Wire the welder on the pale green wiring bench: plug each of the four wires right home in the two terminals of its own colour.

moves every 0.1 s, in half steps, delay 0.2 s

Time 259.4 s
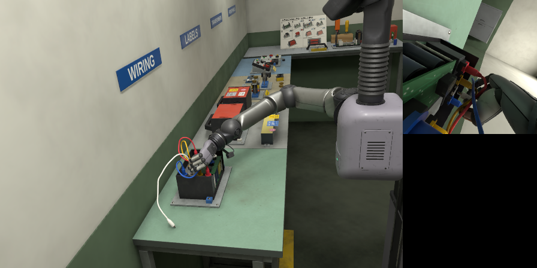C523 R474638502410544501496494400002t515528590i517546592m506538553r491536547e574607566

hold
hold
R501500496
R501502496
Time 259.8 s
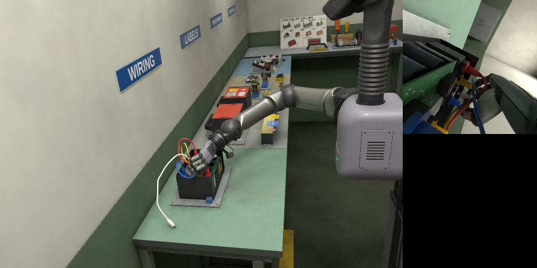C523 R474638502410544501496493400002t515528590i517546592m506538553r491536547e574606566

R502504494
R501506496
R501506496
R503506499
R503506499
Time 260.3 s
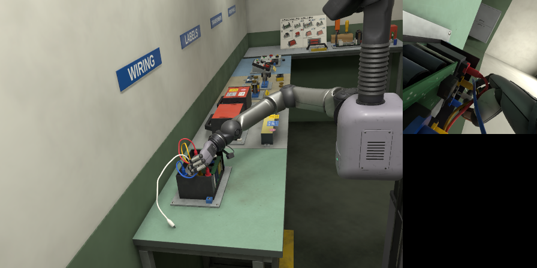C523 R474639502410544501496493400002t515528590i517546592m506538553r491536547e574607566

R501506498
R501506498
Rt502516492i502485490
Rt503519490i503483488
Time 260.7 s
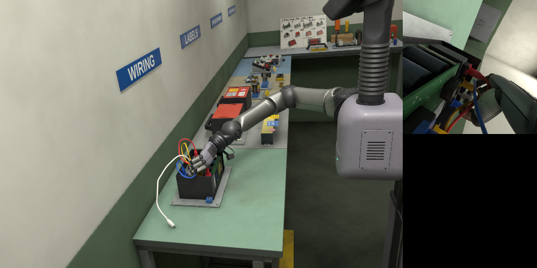C523 R474639502410544501496493400002t514528590i517546592m506538553r491536547e574607566

Rt503521488i503481486
Rt504523485i504479483
Rt505525483i506478481
R499504497t506526482i506477480
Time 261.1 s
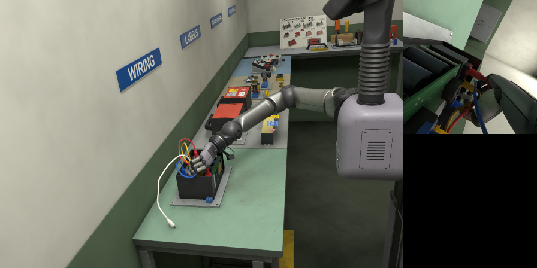C523 R474640502410544501496493400002t513528590i516546592m506538553r491536547e574607566

R499506497
R499506497500500496500t505526481
R499508497499500487500
R498506499500500478500
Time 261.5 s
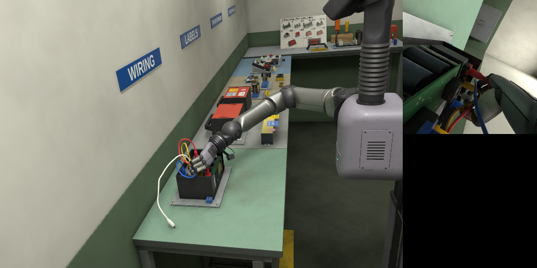C523 R474640502410544501496494400002t513528591i516546592m506538553r491536547e574607566

R497506501500498474500i506476479
R497506501498498471500
R499506502498498471500
R500506500499498476500
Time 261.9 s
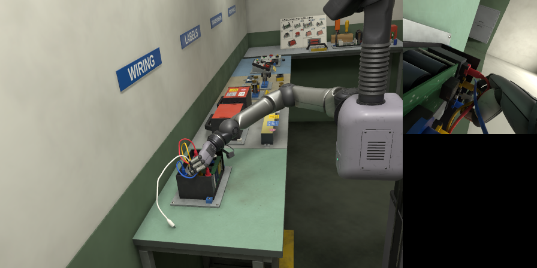C523 R474640502415553500496494400001t513529591i515546592m506538553r491536547e572605565

hold
hold
hold
hold
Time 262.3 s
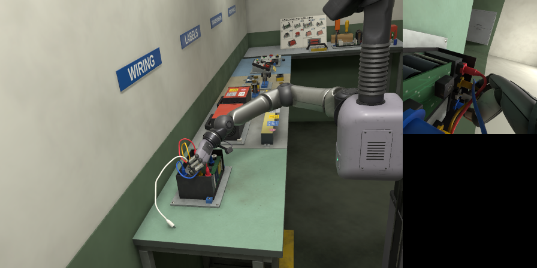C523 R474641502422563499496493400001t512529591i515547592m506538553r491536547e570604564

hold
R508508501499500514500t507526481i507475478
R509508504495500528500
R511512504495500528500
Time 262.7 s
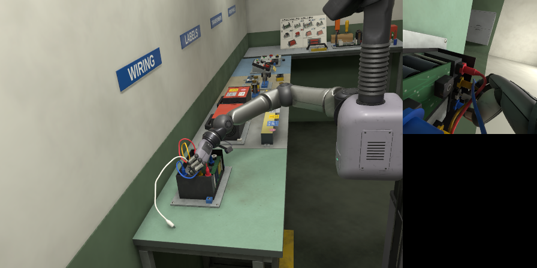C523 R474641502422563499496493400001t512529591i515547592m506538553r491536547e570604564

R507514505
R504518506t506526480i507474477
R502522507498500499500
R502524507
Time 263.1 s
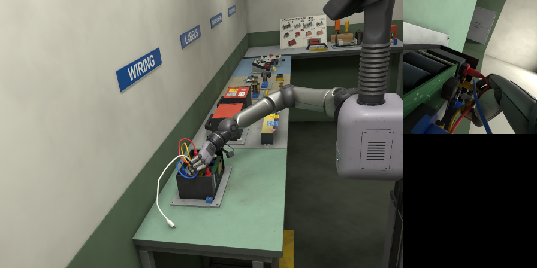C523 R475640502414551497497490401001t512529591i515547593m506538553r491536547e573607566

R501526509
R501530509
R500532511501500498500
hold
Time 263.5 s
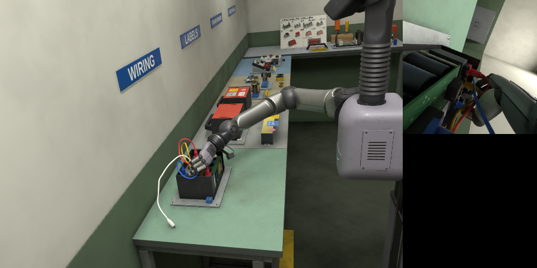C523 R475641502414551497497489401000t512530590i515548593m505538553r491536547e574609566

R501530509
hold
hold
R501532509501500503500
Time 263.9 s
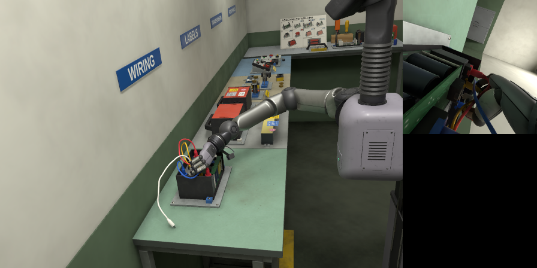C523 R475642503414551497497488401000t511531590i515549593m505538552r491536547e574609566

R502536512502500507500
R502538512502500507500
R502538512
hold
R500538511502498501500
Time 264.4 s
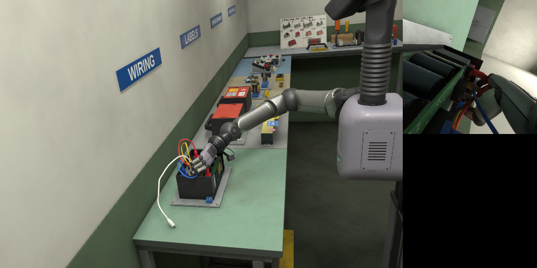C523 R475642503412548497497488401000t511532590i515549593m505539552r491536547e575611566

hold
hold
hold
hold
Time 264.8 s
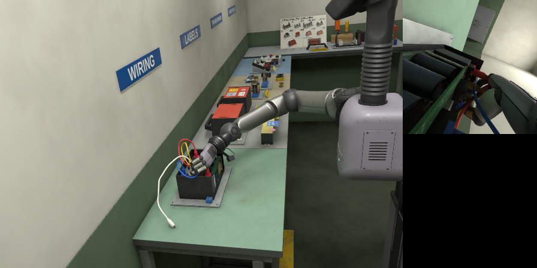C523 R475642503412548496497487401000t511532590i515549593m505539552r491536547e575612566

R502524507
R501514503
R502506501
R503498499
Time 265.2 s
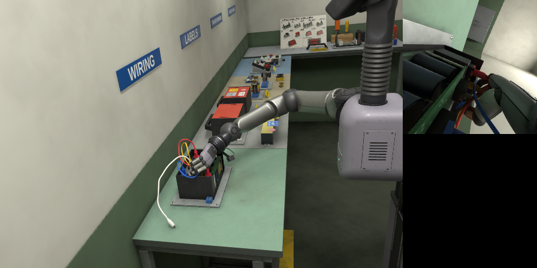C523 R475642503413549496497488401000t512532590i515549593m505539552r491536547e575611566

R503496499
R503494499
hold
hold
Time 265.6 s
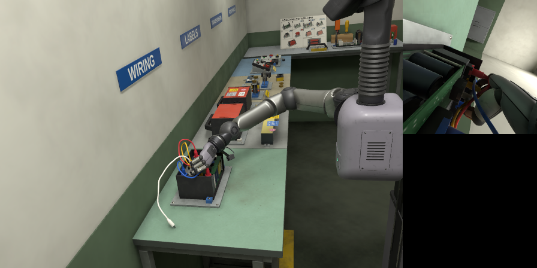C523 R475642503413549497497488401000t513531591i515549593m505538553r491536547e575609566

R503496499
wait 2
Rt505525481i507474477
Rt504518487i505479484m500499502r500499502
Rt501503496i501495494m500500505r500499504
Rt500492500i499507498m500498507r500498508
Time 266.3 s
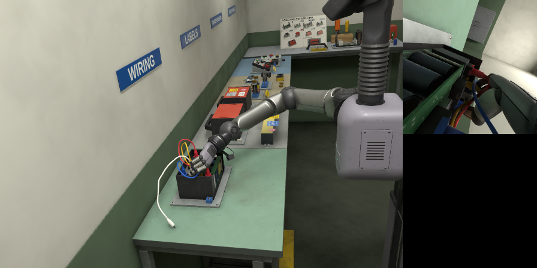C523 R475642503413549497498489401000t514531591i515548593m505538553r491536547e574609566

Rt500490501i499510499m500500507
R503498499t500490502i499510500
R503490499501500498500t500492500i499505500m500500506
R503474497i500501500m500500506
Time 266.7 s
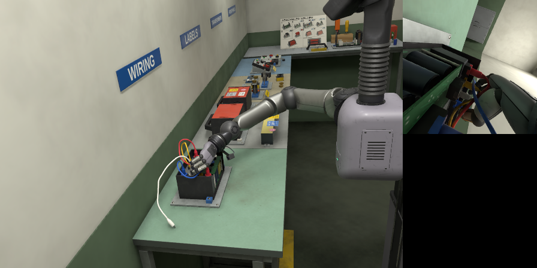C523 R475641503412548496498488401012t514522591i514557592m505537560r492534555e575609566

R508450497501500496500i500499500
R514424491501500496500t500499499m500500501e504452506
R524404471504504489500t500502500m500500498e499430502
R529398447506510479500t500503500
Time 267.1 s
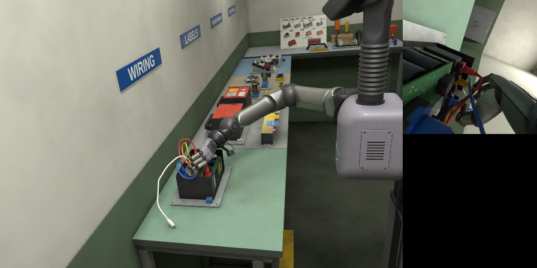C523 R476634503413550497497489401017t514518590i514558591m505537565r492534555e575604567

R523424419507518466500t500503500m500500498
R512460399507526455500
R492500389505532450500
R475528389502534447500e396470403
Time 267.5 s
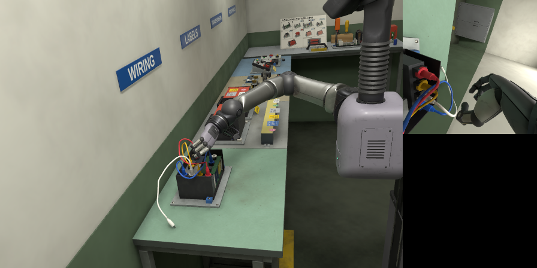C523 R480622492422563505489494401014t514521590i514558591m505537563r492534555e569591563

R463554393495538447500e397490391
R455570396489540451500e404512385
R449586400487542456500
R444598407485542462500
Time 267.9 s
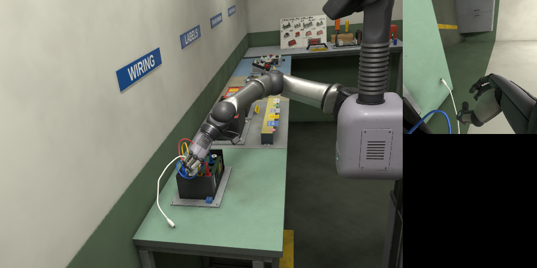C523 R475630476447583517468499405014t514521590i514557591m505537563r492534555e553588547

R443604422485538468500
R444604439485532473500
R449594467488524482500e470562424
R457580489491514490500e484562448
